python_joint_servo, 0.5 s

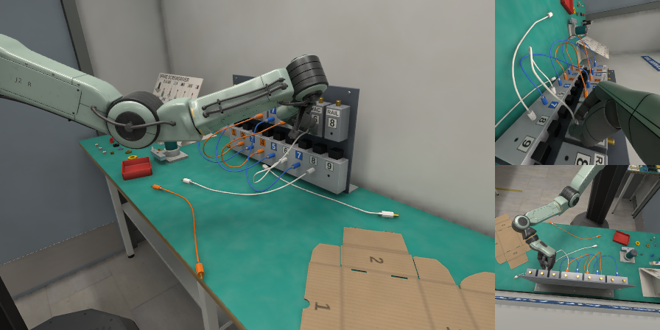R joints 12 56 51 57 -92 -134, 852 33 943, 69 31 -66, -42 91 0, 0, tips 21 43 148, 21 70 150, 8 53 76, -13 51 67. Torso joints 528. Base. Camera 516 -690 1194, 19 89 -41, 97 -23 -5
arm.servo_j([0.210, 0.970, 0.894, 1.002, -1.604, -2.331])
arm.gripper.move(0.000)
arm.move_thumb(0.021, 0.043, 0.148)
arm.move_index(0.021, 0.070, 0.150)
arm.move_middle(0.008, 0.053, 0.076)
arm.move_ring(-0.013, 0.051, 0.067)
torso.move(0.528)
base.move(0.000, 0.000, 0.000)

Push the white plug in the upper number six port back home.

arm.servo_j([0.216, 0.955, 0.924, 1.007, -1.609, -2.325])
arm.move_thumb(0.021, 0.042, 0.148)
arm.move_index(0.021, 0.071, 0.150)
base.move(0.000, 0.000, 0.001)
